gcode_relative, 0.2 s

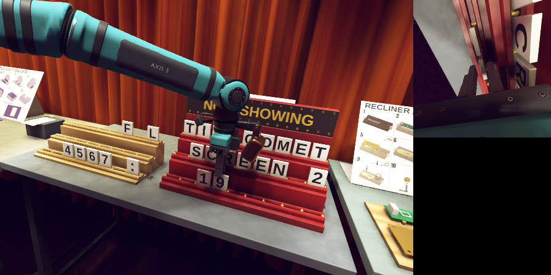R 356 -560 94, 0 0 -100, 98 -21 0, 20. Camera -261 -570 400, 94 9 -32, 12 -99 9

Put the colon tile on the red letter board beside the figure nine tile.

G91 G1 X4.6 Y32.4 Z11.7
